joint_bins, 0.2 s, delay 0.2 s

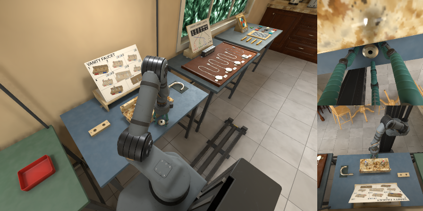R joints -9 69 47 112 -7 23 83, 385 -283 20, 0 -1 -100, 52 -85 1, 72. Torso joints 776. Base. Camera -3 114 808, 49 -46 -74, -69 -73 0

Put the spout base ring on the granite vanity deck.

128 128 128 128 128 128 128 86 128 128 128 128
